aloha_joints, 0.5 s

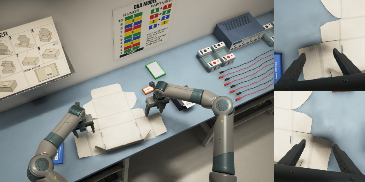R joints 107 29 -119 82 111 -70 46, 693 -185 64, -1 7 -100, 1 -100 -7, 84. L joints 106 36 -115 84 107 -73 44, 688 240 65, 0 -7 -100, 1 -100 7, 84. Torso joints 621. Base. Camera -51 261 1685, 48 -21 -85, -32 -94 5
[1.843, 0.621, -2.012, 1.475, 1.875, -1.267, 0.772, 0.66, 1.868, 0.501, -2.070, 1.440, 1.943, -1.219, 0.794, 0.66, 0.621, 0.000, 0.000, 0.000]

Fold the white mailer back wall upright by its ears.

[1.760, 0.434, -1.979, 1.241, 1.893, -1.268, 0.739, 0.66, 1.781, 0.311, -2.042, 1.182, 1.973, -1.233, 0.744, 0.66, 0.622, 0.000, 0.000, 0.000]
